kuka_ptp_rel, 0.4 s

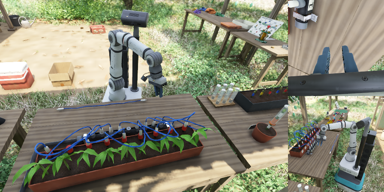R joints -41 1 96 5 68 89, 403 325 155, 14 23 -96, -74 -63 -26, 23. Torso joints 186. Base. Camera 1111 208 726, -77 3 -64, -2 100 6

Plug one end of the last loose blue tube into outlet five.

PTP_REL {A1 10.05, A2 -7.76, A3 13.98, A4 16.17, A5 -1.92, A6 -6.58}
